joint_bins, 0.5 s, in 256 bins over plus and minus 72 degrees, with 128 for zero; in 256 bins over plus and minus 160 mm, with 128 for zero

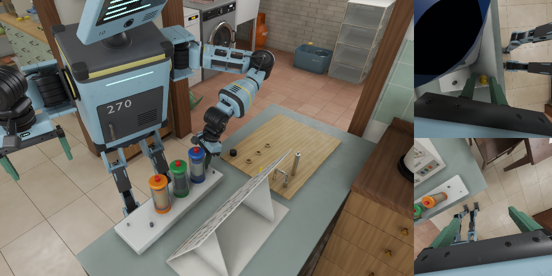R joints 132 65 -83 113 -69 111 -127, 391 -331 1184, 0 0 -100, 0 -100 0, 110. L joints 102 53 -110 129 76 -56 -18, 336 161 868, -3 -30 -95, -100 8 1, 29. Torso joints 465. Base. Camera 1023 -263 1650, -65 42 -63, 56 83 -2

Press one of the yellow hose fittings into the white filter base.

128 128 128 128 128 128 128 255 133 129 128 131 133 126 128 68 128 128 128 128
